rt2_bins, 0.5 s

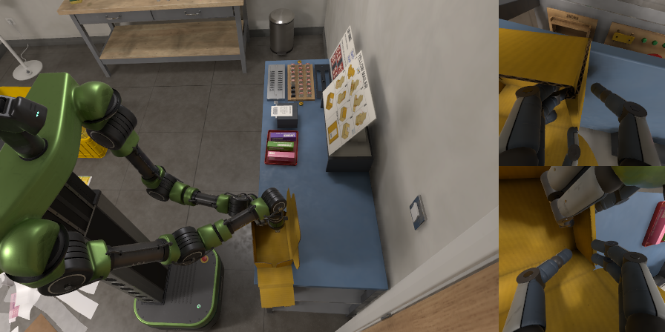R 602 135 885, 2 45 -89, -6 89 44, 28, tips 0 -23 146, 12 22 147, -12 21 147. L 549 157 838, 44 -9 -89, -5 99 -13, 26, tips 0 22 145, 12 -22 146, -12 -21 147. Base. Camera 620 -424 2155, -10 54 -83, 100 4 -9

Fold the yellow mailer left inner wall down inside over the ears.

0 128 128 128 128 128 128 228 128 128 128 128 128 127 128 128 128 125 128 155 76 155 107 201 128 128 128 128 128 128 128 128 128 128 128 128
